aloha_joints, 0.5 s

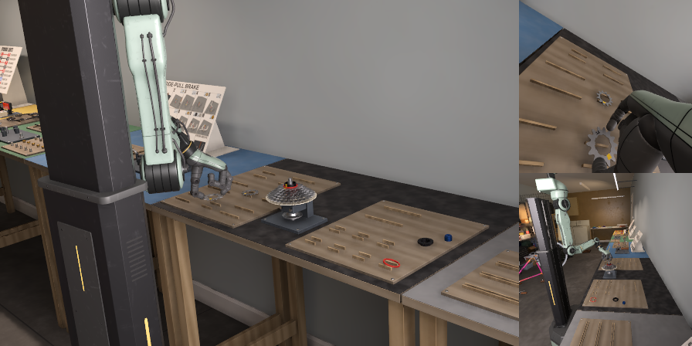R joints -47 -5 105 -36 -90 72, 433 212 34, 0 0 -100, 88 -47 0, 32, tips 20 21 136, 21 91 137, 8 54 76, -13 51 68. Torso joints 791. Base. Camera -893 -1220 691, 70 65 -29, 66 -75 -8
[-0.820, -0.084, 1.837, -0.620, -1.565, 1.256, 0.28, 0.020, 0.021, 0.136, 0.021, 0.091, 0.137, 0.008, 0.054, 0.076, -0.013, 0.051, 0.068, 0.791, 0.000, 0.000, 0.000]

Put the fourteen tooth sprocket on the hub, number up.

[-0.630, -0.158, 2.045, -0.599, -1.626, 1.111, 0.15, 0.021, 0.025, 0.135, 0.022, 0.086, 0.136, 0.008, 0.054, 0.076, -0.013, 0.051, 0.069, 0.791, 0.000, 0.000, 0.000]
